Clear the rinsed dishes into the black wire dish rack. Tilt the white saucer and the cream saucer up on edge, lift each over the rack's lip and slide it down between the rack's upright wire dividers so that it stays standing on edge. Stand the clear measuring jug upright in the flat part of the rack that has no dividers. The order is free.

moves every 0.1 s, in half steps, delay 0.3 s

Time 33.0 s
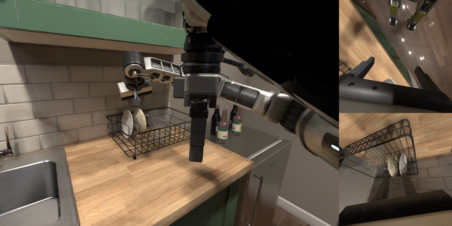C516 R465538413488572568410521462036e536514405 L512535323500600500485500401110e509493252

hold
hold
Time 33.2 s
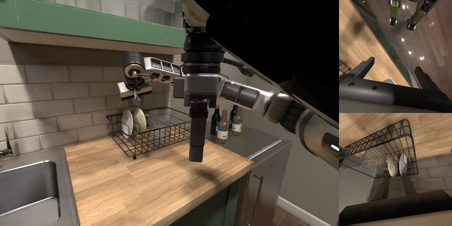C516 R465538414488572568410521462036e536514405 L512535323500600500485500401110e509493252

hold
hold
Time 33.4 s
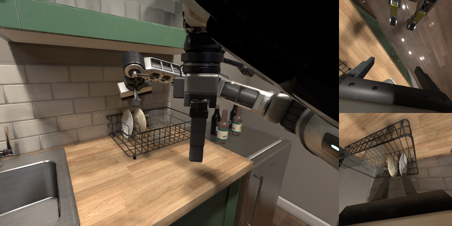C516 R465538414488572568410521462036e536514405 L512535323500600500485500401110e509493252

hold
hold
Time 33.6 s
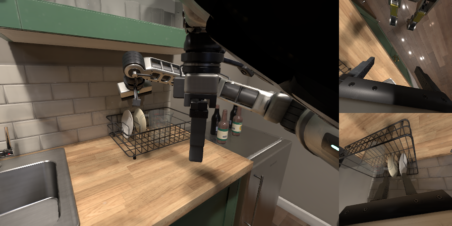C516 R465538414488572568410521462036e535514405 L512535323500600500485500401110e509493252

hold
hold
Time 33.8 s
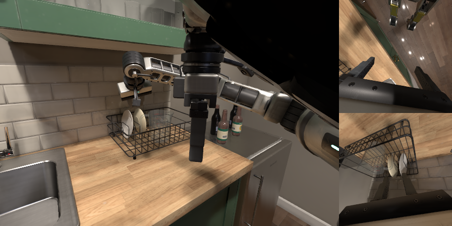C516 R465538413488572568410521462036e535514405 L512535323500600500485500401110e509493252

hold
hold
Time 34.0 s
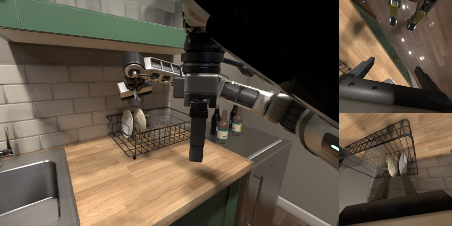C516 R465538413488572568410521462036e535514405 L512535323500600500485500401110e509493252

done
